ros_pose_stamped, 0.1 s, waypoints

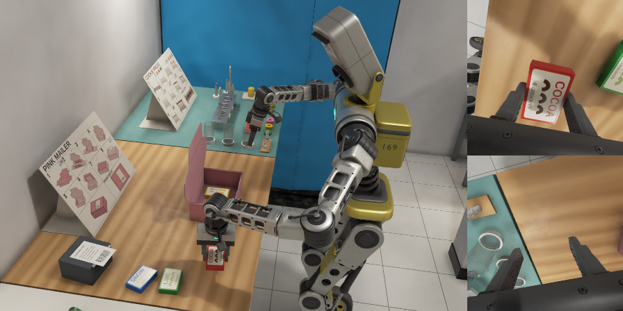R 416 -265 120, 21 0 -98, 0 100 0, 70. L 434 402 71, 2 -8 -100, 99 15 1, 55. Base. Camera 235 1461 1099, 12 -84 -52, -99 -16 3
right_pose: {position: {x: 0.4157, y: -0.2650, z: 0.1204}, orientation: {x: -0.002, y: 0.994, z: -0.001, w: 0.108}}
right_gripper: {position: 0.0696}
left_pose: {position: {x: 0.4343, y: 0.4020, z: 0.0706}, orientation: {x: 0.651, y: 0.758, z: -0.025, w: 0.033}}
left_gripper: {position: 0.0548}
base: {forward: 0.0000, left: 0.0000, turn_left: 0.000}

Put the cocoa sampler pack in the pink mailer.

right_pose: {position: {x: 0.4153, y: -0.2647, z: 0.1198}, orientation: {x: -0.002, y: 0.994, z: -0.001, w: 0.108}}
left_pose: {position: {x: 0.4378, y: 0.3887, z: 0.0902}, orientation: {x: 0.659, y: 0.751, z: -0.026, w: 0.032}}
left_gripper: {position: 0.0530}
base: {forward: -0.0002, left: 0.0000, turn_left: 0.000}
